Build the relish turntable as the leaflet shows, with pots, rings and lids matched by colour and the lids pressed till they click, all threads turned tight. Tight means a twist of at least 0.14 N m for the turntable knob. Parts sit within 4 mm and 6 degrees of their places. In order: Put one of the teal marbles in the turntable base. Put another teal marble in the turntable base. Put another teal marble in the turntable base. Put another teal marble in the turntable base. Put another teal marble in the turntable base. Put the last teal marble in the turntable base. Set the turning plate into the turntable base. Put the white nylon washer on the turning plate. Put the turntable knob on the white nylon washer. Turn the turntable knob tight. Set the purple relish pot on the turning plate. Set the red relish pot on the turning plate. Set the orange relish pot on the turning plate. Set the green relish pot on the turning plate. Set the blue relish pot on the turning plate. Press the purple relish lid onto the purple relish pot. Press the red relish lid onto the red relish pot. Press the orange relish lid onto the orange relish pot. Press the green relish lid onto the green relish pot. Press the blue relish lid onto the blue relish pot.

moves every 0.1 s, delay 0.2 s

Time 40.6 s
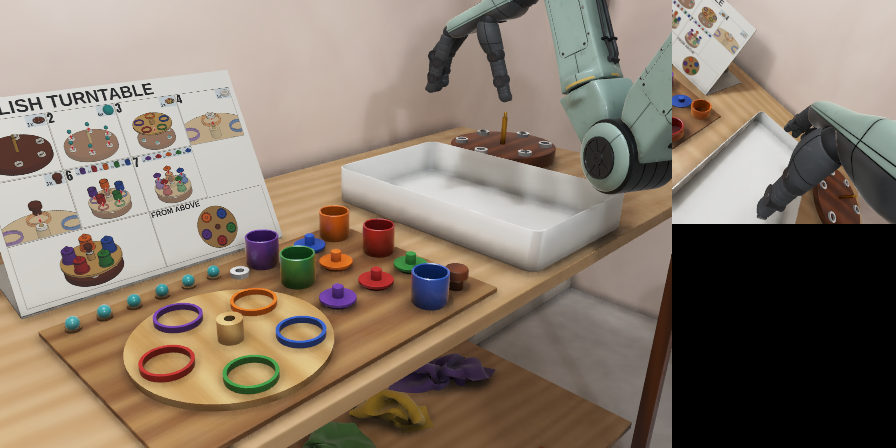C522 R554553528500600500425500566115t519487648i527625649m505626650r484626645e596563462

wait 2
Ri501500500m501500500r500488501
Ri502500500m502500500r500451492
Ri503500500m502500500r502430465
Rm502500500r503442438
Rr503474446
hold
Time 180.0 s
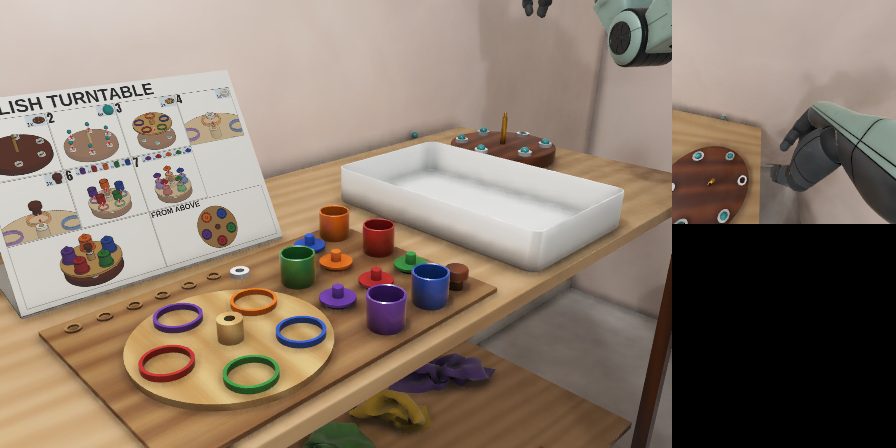C522 R611529634500600499475501597015t519533648i521580650m508553589r487548580e636535550

hold
hold
hold
hold
hold
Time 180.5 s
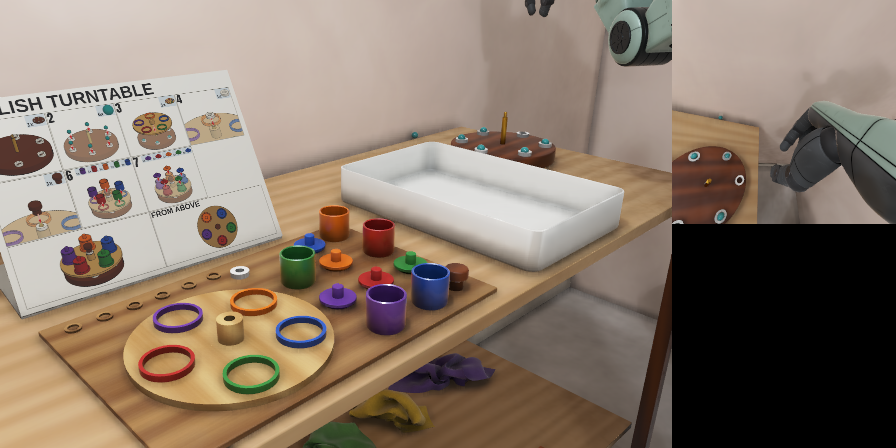C522 R612528634500600500476500597015t519533648i521580650m508553589r487548580e636535550

hold
B500500500
R500504500e500504500
R500510500e500510500
R500515500e500516500
R500520500e500520500
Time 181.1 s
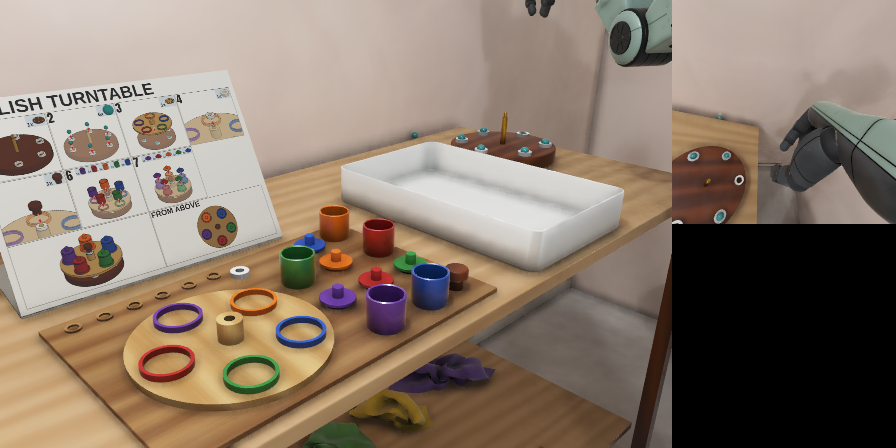C522 R612530634500600500476500597015t519533648i521580650m508553589r487548580e636537550

R500525500e500524498
R500526500e500524498
R500522500e500522499
R500519500e500520500
R500519500e500520500
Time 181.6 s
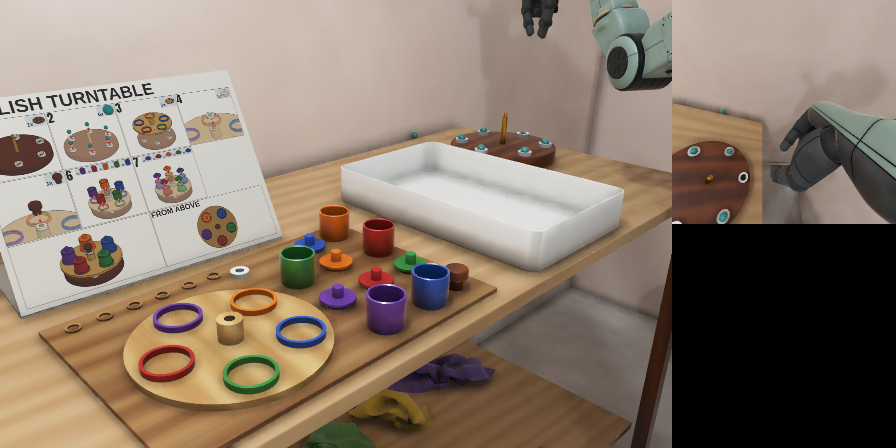C522 R612542634500600500476500597015t519533648i521580650m508553589r487548580e636549549

R500520500e500521500
R500521500e500521500
R500520499e500520500
R500519499e500520500
R500520500e500520500
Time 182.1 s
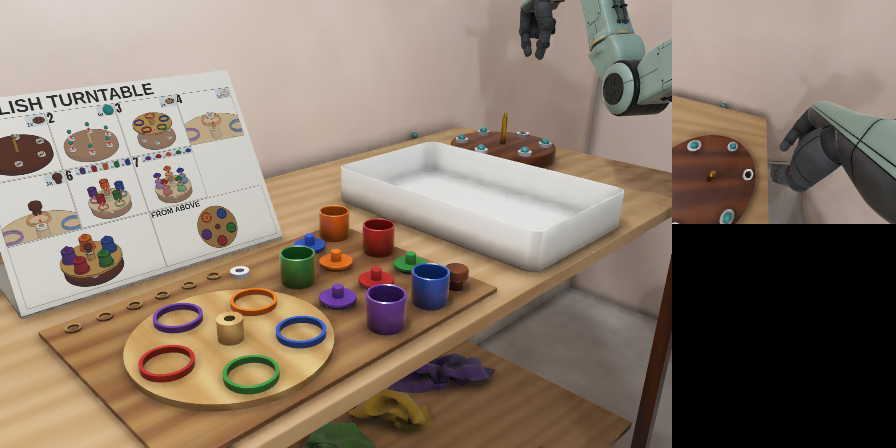C522 R612554634500600500476500597015t519533648i521580650m508553589r487548580e636561549

R500520500e500520500
R500519500e500519500
R500519500e500519500
R500517500e500518501
R500512500e499515503
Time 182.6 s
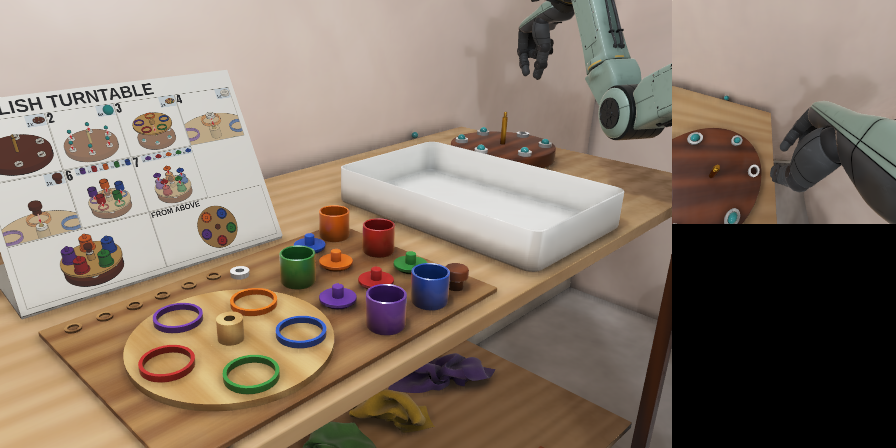C522 R612565634500600500476500597015t519533648i521580650m508553589r487548580e636572549

R499506500
hold
hold
hold
hold
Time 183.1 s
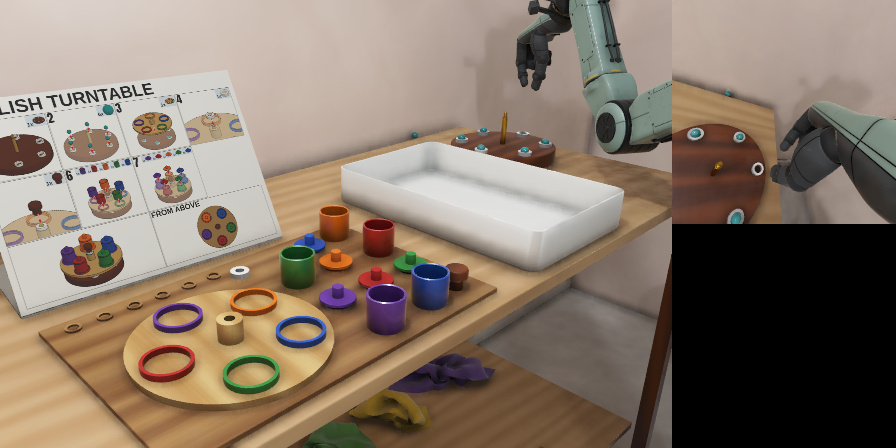C522 R612569634500600500476500597015t519533648i521580650m508553589r487548580e636576550

Rt500499500i499501500
R498500501500502501500
R494500503500504503500
R487500507499507505500
R481500510499511507500
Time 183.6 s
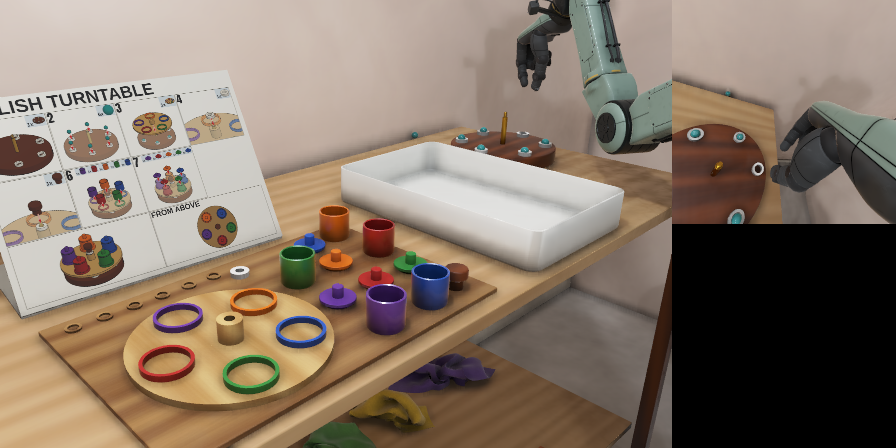C522 R611569635498600500478500598016t519532648i520581650m508553589r487548580e635575550

R478500511499513508500
R476500511500514509500
R476500512501514509500
R475501512501514509500
R475500512501515510500
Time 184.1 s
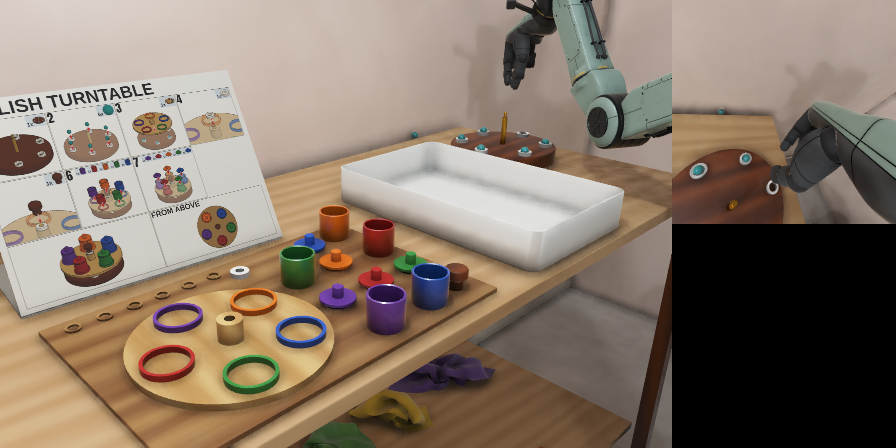C522 R599569640484599500501501600016t519532648i520581650m508553589r487548580e629572550

R475500511502515510500
R476500511503514509500
R475501511504514509500
R475501511504515509500
R475502510504514509500
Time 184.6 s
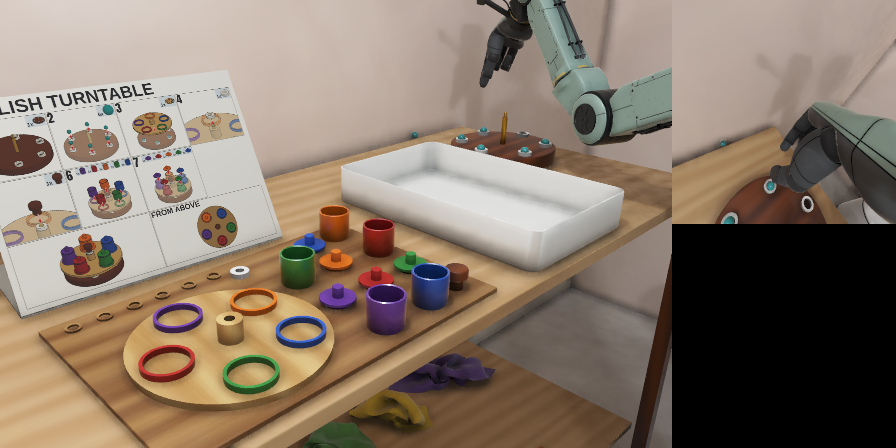C522 R586569647468595507525501597016t519532648i520581650m508553589r487548580e623571549

R475504510505514508500
R475509510505515508500
R474519510505515508500
R475530510506514507500
R477540510506513506500
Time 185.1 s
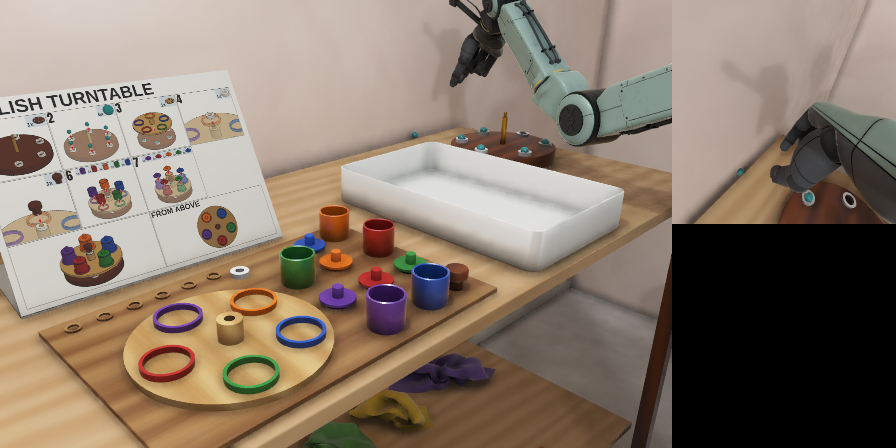C522 R572571653457587525551501586016t519532648i520581650m508553589r487548580e615570546

R479545508506512506500
R482545506505510505500
R485540506504508504500
R489529504504506503500
R494518502503504501500
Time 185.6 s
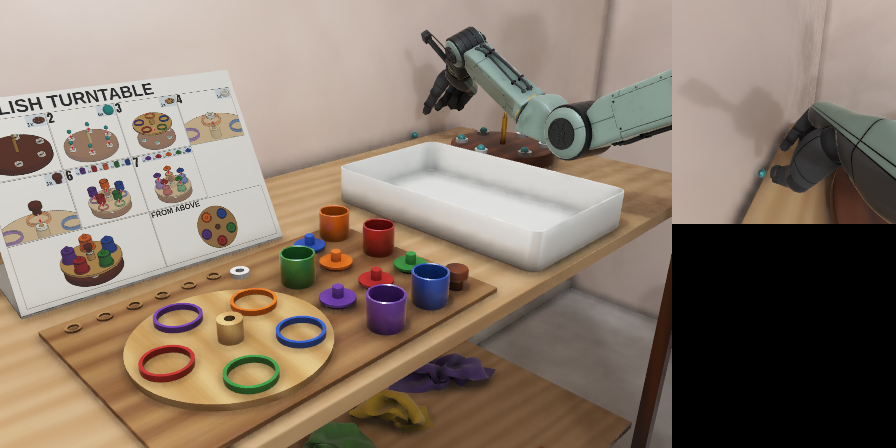C522 R558593659455578544571500571016t519532648i520581650m508553589r487548580e607575539

R498508501501502500500
R499502500
hold
R500501500
hold
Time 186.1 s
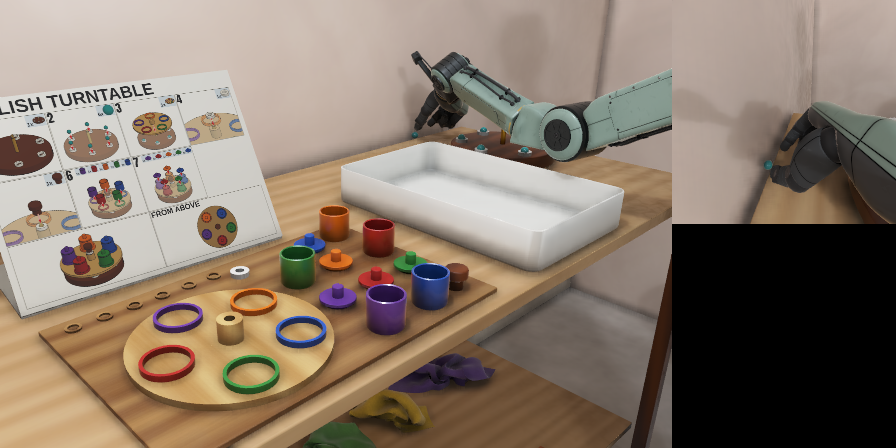C522 R556600661456576549574500567016t519532648i520581650m508553589r487548580e606575538

hold
hold
R498502502500501500500t500502500i500498500
R495505505499503500500t500503500i500497500m500500499r500500499
R493508507499504499500t500500501i500500501m500499500r500500501
R492509508499504498500t501500500i500499500r500500501
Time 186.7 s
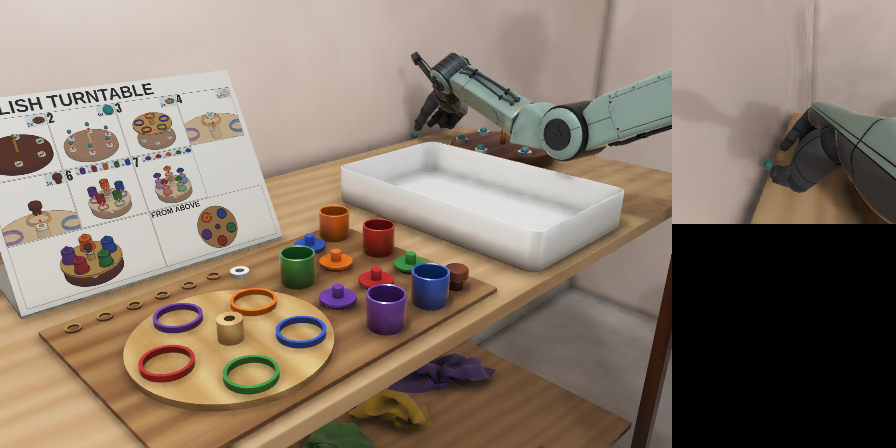C522 R555601661457576549575500566015t519533648i520580650m508553589r487548580e605572540

R493509507499503498500t501505499i501495499m500500499r500500499
R495508506t500501500i500499500m500501500r500500499
R497508504500501500500
R498506502m500500501r500500501
R498505501i500501500
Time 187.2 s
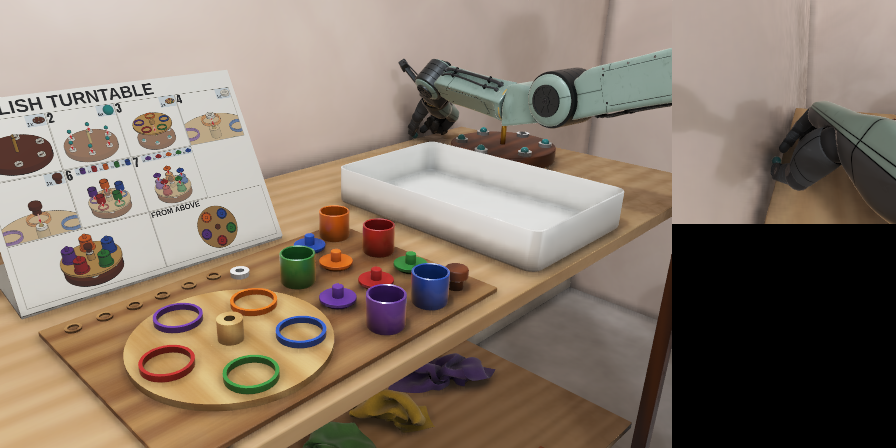C522 R552606665461577550578499562011t520535648i521578650m508553589r487548579e600557544

R498504501
hold
R500502500e496476506
R500502500e496472506
hold
